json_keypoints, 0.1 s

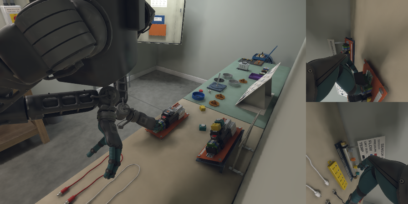R 34 -193 214, -34 -61 -72, 89 -45 -4, 96, tips 15 -12 123, 21 106 124, 4 106 125, -13 107 122. L 127 234 61, 36 73 -58, -90 44 0, 26, tips 15 -18 124, 15 -74 126, 7 -45 62, -10 -43 56. Base. Camera 284 -536 687, -19 84 -51, 97 24 2
{"right": {"points": [74.5, -119.9, 299.5, -18.0, -167.3, 216.0, 85.7, -218.9, 211.0], "thumb": [15.0, -12.1, 123.1], "index": [21.1, 105.7, 124.2], "middle": [4.0, 106.4, 125.3], "ring": [-12.5, 106.7, 121.6]}, "left": {"points": [84.0, 146.0, 130.8, 105.7, 244.2, 61.4, 147.6, 223.9, 61.4], "thumb": [15.2, -17.8, 124.4], "index": [15.5, -73.7, 125.5], "middle": [6.6, -44.9, 62.4], "ring": [-9.9, -42.8, 55.7]}, "base": [0.0, 0.0, 0.000]}

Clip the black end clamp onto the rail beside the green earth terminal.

{"right": {"points": [74.5, -119.8, 299.4, -18.0, -167.2, 216.0, 85.7, -218.9, 211.0], "thumb": [14.9, -12.0, 123.1], "index": [21.1, 105.6, 124.3], "ring": [-12.6, 106.7, 121.6]}, "left": {"points": [84.7, 147.5, 128.1, 113.0, 242.2, 58.4, 141.0, 228.7, 58.3], "thumb": [16.0, -31.1, 122.4], "index": [16.7, -59.7, 122.5], "middle": [6.6, -44.7, 63.1], "ring": [-9.9, -42.6, 56.0]}, "base": [0.1, 0.0, 0.000]}
